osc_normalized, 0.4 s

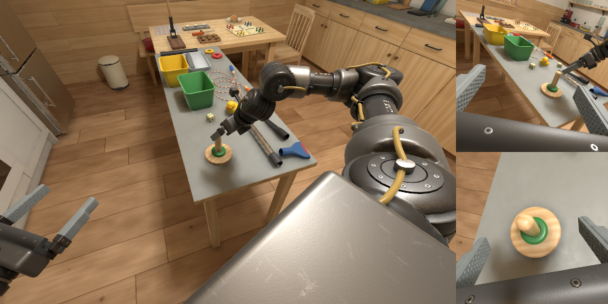R 532 -387 161, 60 8 -80, 10 -99 -3, 110. L 457 79 297, 58 -81 -7, -81 -58 3, 110. Base. Camera 111 -50 639, 51 -43 -74, -64 -77 0

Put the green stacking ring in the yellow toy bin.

[0.022, 0.045, -0.009, -0.036, 0.032, 0.028, -1.00, 0.000, 0.000, 0.000, 0.000, 0.000, 0.000, -1.00, 0.000, 0.000, 0.000]
